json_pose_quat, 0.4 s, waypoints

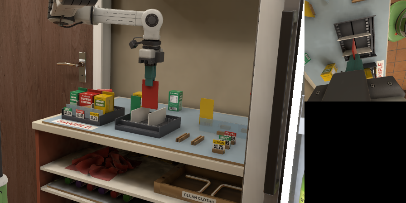R 696 -32 179, 0 0 -100, -100 -1 0, 3. Base. Camera -579 -747 436, 85 47 -22, 49 -87 4
{"arm": {"position": [0.696, -0.032, 0.179], "rotation": [0.002, -0.710, 0.704, 0.000], "gripper": 0.003}, "base": [0.000, 0.000, 0.000]}

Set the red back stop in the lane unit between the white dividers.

{"arm": {"position": [0.696, -0.032, 0.144], "rotation": [0.003, -0.707, 0.707, -0.001], "gripper": 0.000}}
